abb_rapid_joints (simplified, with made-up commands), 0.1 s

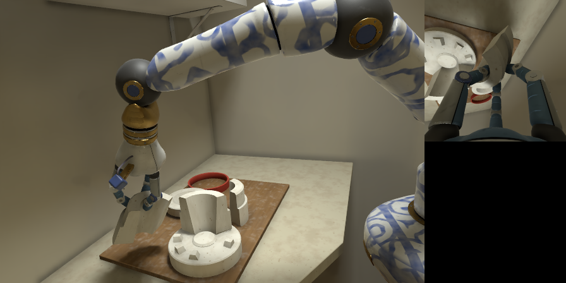R joints -35 46 -34 65 9 61 38, 675 118 161, 27 -21 -94, 83 -44 34, 28, tips 0 -16 149, 21 16 148, -19 15 147. Torso joints 525. Base. Camera 385 602 420, 25 -93 -27, -97 -22 -11
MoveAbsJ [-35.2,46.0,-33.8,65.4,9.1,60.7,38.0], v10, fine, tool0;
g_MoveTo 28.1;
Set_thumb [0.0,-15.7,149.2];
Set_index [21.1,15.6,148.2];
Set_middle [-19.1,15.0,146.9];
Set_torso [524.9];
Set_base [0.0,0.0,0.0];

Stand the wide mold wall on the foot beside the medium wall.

MoveAbsJ [-34.0,47.1,-30.6,61.8,4.7,66.3,24.6], v150, fine, tool0;
g_MoveTo 13.3;
Set_thumb [0.0,11.2,134.2];
Set_index [12.0,-3.7,141.2];
Set_middle [-11.3,-3.8,140.2];
Set_base [-0.2,0.0,0.0];
